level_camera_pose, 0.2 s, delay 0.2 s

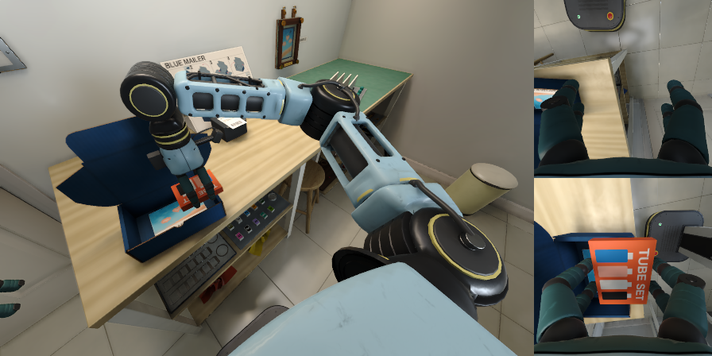R -168 327 276, 1 100 1, 59 0 -81, 70, tips 19 -43 131, 19 43 131, -19 43 131, -19 -43 131. L -426 311 11, 8 99 6, -80 10 -58, 112, tips 19 66 131, 19 -66 131, -19 -66 131, -19 66 131. Base. Head -36 47. Camera 1271, 0 73 68, 100 0 0
R458582319501600501559500419070t500500500i500500500m500500500r500500500 L394578253508599506420510442112t500500500i500500500m500500500r500500500 B500500500 E500500

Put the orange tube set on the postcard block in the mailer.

R438587319500600501559500419055t500508500i500487500m500488500r500512500 L393578253508599506420510442112m500500499
